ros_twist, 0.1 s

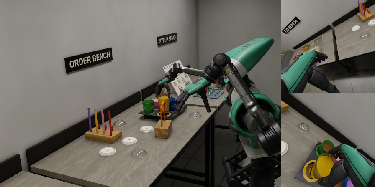R 519 -501 181, -1 0 -100, 90 -43 -1, 81, tips 15 0 125, 21 98 127, 4 94 125, -13 93 121, -28 94 107. L 341 385 367, 0 0 -100, -100 0 0, 96, tips 15 12 123, 21 -106 124, 4 -106 125, -13 -107 122, -28 -104 102. Base. Camera 378 1559 751, 14 -96 -26, -99 -13 -5

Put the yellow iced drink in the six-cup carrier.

right_twist: {linear: {x: 0.000, y: 0.000, z: 0.000}, angular: {x: 0.00, y: 0.00, z: 0.00}}
right_gripper: {position: 0.066}
right_thumb: {thumb_x: 0.000, thumb_y: 0.000, thumb_z: 0.000}
right_index: {index_x: 0.000, index_y: 0.000, index_z: 0.000}
right_middle: {middle_x: 0.000, middle_y: 0.000, middle_z: 0.000}
right_ring: {ring_x: 0.000, ring_y: 0.000, ring_z: 0.000}
right_little: {little_x: 0.000, little_y: 0.000, little_z: 0.000}
left_twist: {linear: {x: 0.000, y: 0.000, z: 0.000}, angular: {x: 0.00, y: 0.00, z: 0.00}}
left_gripper: {position: 0.096}
left_thumb: {thumb_x: 0.000, thumb_y: 0.000, thumb_z: 0.000}
left_index: {index_x: 0.000, index_y: 0.000, index_z: 0.000}
left_middle: {middle_x: 0.000, middle_y: 0.000, middle_z: 0.000}
left_ring: {ring_x: 0.000, ring_y: 0.000, ring_z: 0.000}
left_little: {little_x: 0.000, little_y: 0.000, little_z: 0.000}
cmd_vel: {linear: {x: 0.000, y: 0.000}, angular: {z: 0.00}}
